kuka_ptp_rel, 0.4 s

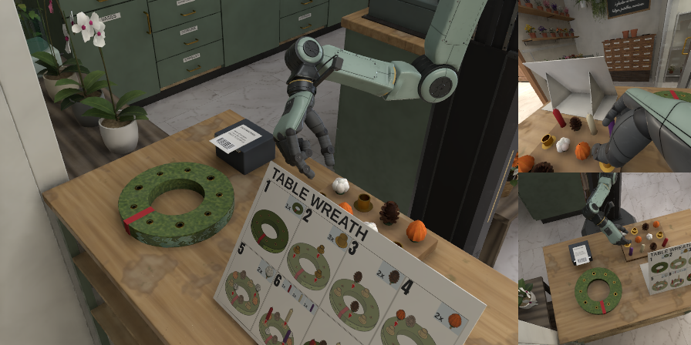R joints 31 3 109 50 -91 -6, 529 -31 144, -2 67 -74, 100 1 -2, 24, tips 20 26 149, 20 86 150, 8 52 90, -13 49 79. Torso joints 781. Camera 1199 553 810, -51 -60 -61, -75 66 -1

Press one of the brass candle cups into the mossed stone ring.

PTP_REL {A1 0.55, A2 -1.06, A3 0.24, A4 0.90, A5 0.40, A6 -1.94}
GRIP(24.3)
